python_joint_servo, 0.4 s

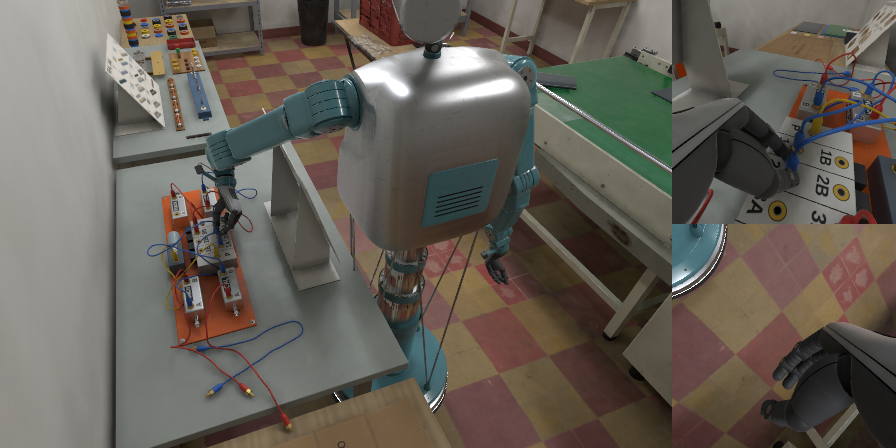R joints -14 14 -1 33 0 -23 1, -22 -416 569, -68 -22 -70, 73 -11 -67, 25, tips 15 27 124, 21 67 125, 4 67 126. L joints 47 48 -79 54 -104 105 60, 254 507 870, -36 60 -71, 82 57 7, 0, tips 11 -37 124, 17 -57 125, 7 -45 63. Torso joints 436. Base. Camera -797 554 1795, 69 -28 -67, -36 -93 2
right.servo_j([-0.241, 0.251, -0.013, 0.575, -0.002, -0.398, 0.013])
right.gripper.move(0.025)
right.move_thumb(0.015, 0.027, 0.124)
right.move_index(0.021, 0.067, 0.125)
right.move_middle(0.004, 0.067, 0.126)
left.servo_j([0.814, 0.830, -1.387, 0.947, -1.808, 1.834, 1.046])
left.gripper.move(0.000)
left.move_thumb(0.011, -0.037, 0.124)
left.move_index(0.017, -0.057, 0.125)
left.move_middle(0.007, -0.045, 0.063)
torso.move(0.436)
base.move(0.000, 0.000, 0.000)

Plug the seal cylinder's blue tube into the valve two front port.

right.servo_j([-0.247, 0.250, -0.012, 0.590, -0.006, -0.408, 0.017])
right.move_middle(0.004, 0.067, 0.125)
left.servo_j([0.807, 0.799, -1.393, 0.892, -1.814, 1.812, 1.020])
left.move_thumb(0.018, -0.072, 0.106)
left.move_index(0.023, -0.025, 0.106)
